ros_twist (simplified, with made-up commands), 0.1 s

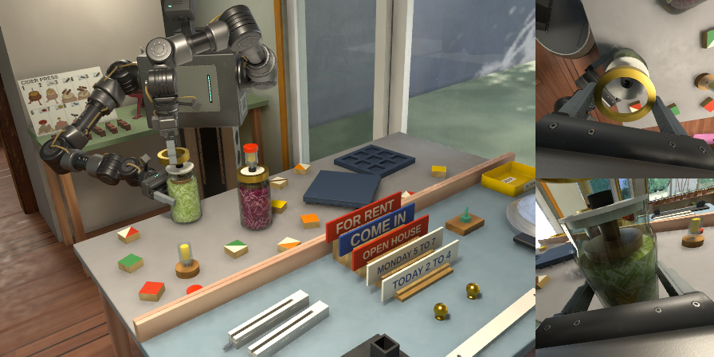R 542 65 80, 42 89 -17, 90 -43 0, 93. L 545 54 213, 0 0 -100, 96 27 0, 89. Base. Camera 1856 521 737, -90 -14 -41, -12 99 -6

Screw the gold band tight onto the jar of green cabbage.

right_twist: {linear: {x: 0.000, y: 0.000, z: 0.000}, angular: {x: 0.00, y: 0.00, z: 0.00}}
right_gripper: {position: 0.082}
left_twist: {linear: {x: -0.006, y: 0.034, z: -0.046}, angular: {x: 0.05, y: -0.04, z: 0.00}}
left_gripper: {position: 0.077}
cmd_vel: {linear: {x: 0.000, y: 0.000}, angular: {z: 0.00}}
